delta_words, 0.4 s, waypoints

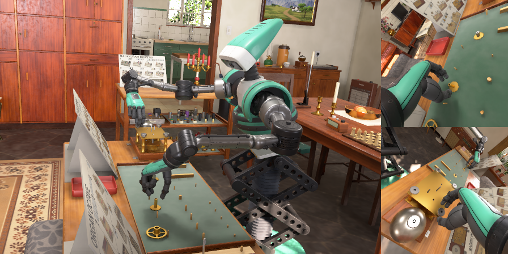R -208 469 1659, 0 100 0, 43 0 -90, 33, tips 15 23 124, 24 71 125, 6 71 125, -10 41 66, -21 39 60. L -68 532 1075, 0 100 0, 88 0 -47, 30, tips 15 -24 124, 24 -69 125, 6 -69 125, -10 -40 66, -22 -39 60. Base. Camera 595, 2 27 96, 100 -8 0

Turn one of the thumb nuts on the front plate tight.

R down 9 tipaway 0 open 1t500500500m500500500r500500499l500499499 L right 0 open 1t500500500i499500500m500501500r500500500l500500500 B500500500
